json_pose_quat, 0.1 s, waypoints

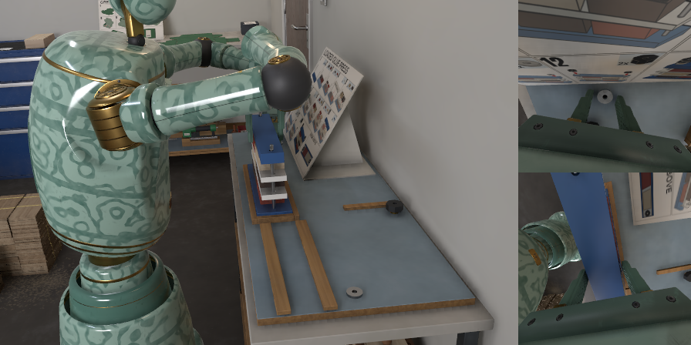R 405 -27 164, -1 0 -100, 100 -2 -1, 60. L 481 312 34, 0 0 -100, -27 -96 -1, 40. Base. Camera 279 -1198 572, 8 92 -39, 99 -11 -5
{"right": {"position": [0.405, -0.027, 0.164], "rotation": [0.001, -0.713, -0.701, 0.002], "gripper": 0.060}, "left": {"position": [0.481, 0.312, 0.034], "rotation": [0.003, -0.990, 0.139, -0.002], "gripper": 0.040}, "base": [0.000, 0.000, 0.000]}

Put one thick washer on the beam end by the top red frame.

{"right": {"position": [0.405, -0.026, 0.164], "rotation": [-0.001, -0.713, -0.701, 0.000]}, "left": {"position": [0.481, 0.312, 0.028], "rotation": [0.002, -0.990, 0.143, -0.003]}}
